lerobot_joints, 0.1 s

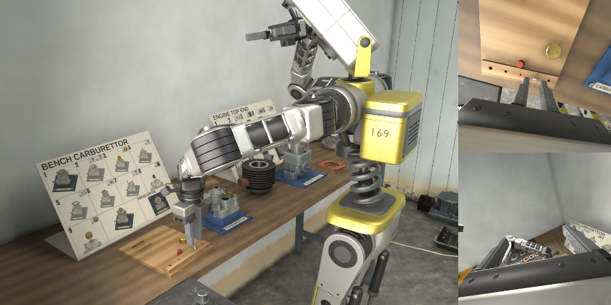R joints 82 10 -30 128 -113 72 44, 294 82 1421, 27 96 -7, 95 -27 -15, 110. L joints 82 78 -113 113 -104 63 39, 337 368 876, -1 0 -100, 1 -100 0, 22. Torso joints 484. Base. Camera -371 1106 1482, 58 -75 -33, -79 -61 -2
{"right_j1.pos": 81.8, "right_j2.pos": 10.4, "right_j3.pos": -30.4, "right_j4.pos": 127.8, "right_j5.pos": -112.7, "right_j6.pos": 71.6, "right_j7.pos": 44.0, "right_grip.pos": 100, "left_j1.pos": 82.4, "left_j2.pos": 78.3, "left_j3.pos": -112.8, "left_j4.pos": 112.9, "left_j5.pos": -104.2, "left_j6.pos": 63.4, "left_j7.pos": 38.7, "left_grip.pos": 20, "t1.pos": 484.3, "forward.pos": 0.0, "left.pos": 0.0, "turn_left.pos": 0.0}

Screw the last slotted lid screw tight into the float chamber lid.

{"right_j1.pos": 81.8, "right_j2.pos": 10.4, "right_j3.pos": -30.4, "right_j4.pos": 127.9, "right_j5.pos": -112.7, "right_j6.pos": 71.6, "right_j7.pos": 44.0, "right_grip.pos": 100, "left_j1.pos": 80.7, "left_j2.pos": 77.8, "left_j3.pos": -113.3, "left_j4.pos": 112.2, "left_j5.pos": -105.7, "left_j6.pos": 60.8, "left_j7.pos": 39.4, "left_grip.pos": 20, "t1.pos": 484.3, "forward.pos": 0.1, "left.pos": -0.1, "turn_left.pos": 0.0}
